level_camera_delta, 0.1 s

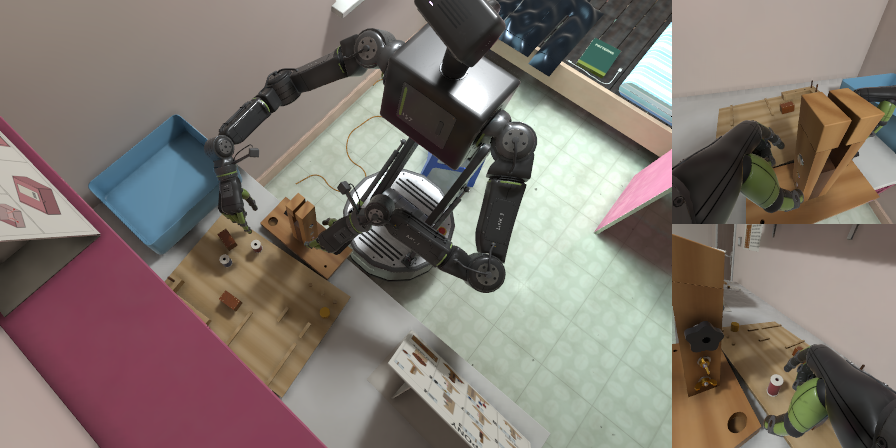R -241 1157 463, 36 89 -27, -8 -26 -96, 47, tips 15 5 124, 15 89 125, 7 43 74, -10 40 66, -22 39 59. L -46 1114 401, -45 82 35, 61 0 79, 43, tips 15 -7 124, 15 -87 126, 6 -44 75, -10 -40 66, -22 -39 60. Base. Camera 1261, 1 93 36, 100 -1 0

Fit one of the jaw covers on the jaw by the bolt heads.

R487503495501490514501t500500500i500500500m500501499r500499500l500500500 L500500500500500500499t500500500i501500500m500500499r500500500l501500500 B500500500
